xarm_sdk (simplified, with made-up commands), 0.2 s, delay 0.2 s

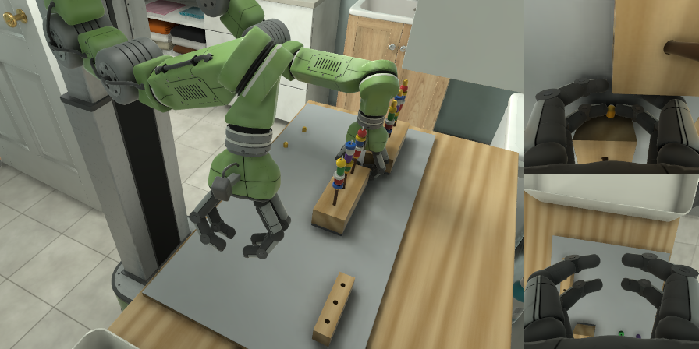R 513 -386 208, 6 -33 -94, -98 -18 0, 24, tips 18 -21 130, 18 20 131, -18 20 130, -18 -20 130. L 574 99 17, 0 0 -100, 100 2 0, 7, tips 18 11 131, 18 -11 131, -18 -12 131, -18 12 131. Base. Camera 713 -689 649, -36 68 -64, 88 47 0
right.set_servo_cartesian([513.0, -386.4, 207.9, 179.9, -19.8, -79.9])
right.set_gripper_position(165)
right.move_thumb(18.3, -20.6, 130.2)
right.move_index(18.4, 19.9, 130.5)
right.move_middle(-18.4, 19.9, 130.5)
right.move_ring(-18.4, -20.2, 130.3)
left.set_servo_cartesian([574.4, 98.9, 16.5, 179.9, -0.3, 90.9])
left.set_gripper_position(44)
left.move_thumb(18.4, 11.2, 130.6)
left.move_index(18.4, -11.3, 130.7)
left.move_middle(-18.4, -12.2, 130.9)
left.move_ring(-18.4, 12.4, 131.1)
base.move(0.0, 0.0, 0.0)

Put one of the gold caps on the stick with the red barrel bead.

right.set_servo_cartesian([512.6, -386.5, 208.2, 180.0, -19.8, -79.9])
right.set_gripper_position(164)
right.move_thumb(18.3, -20.7, 130.3)
right.move_index(18.4, 20.0, 130.5)
right.move_middle(-18.4, 19.9, 129.9)
right.move_ring(-18.4, -20.3, 129.7)
left.set_servo_cartesian([540.3, 99.0, 64.8, 180.0, -1.3, 90.2])
left.set_gripper_position(45)
left.move_thumb(18.4, 11.7, 130.6)
left.move_index(18.4, -11.8, 130.3)
left.move_middle(-18.4, -9.4, 129.3)
left.move_ring(-18.4, 9.1, 129.3)
base.move(0.0, 0.1, 0.0)
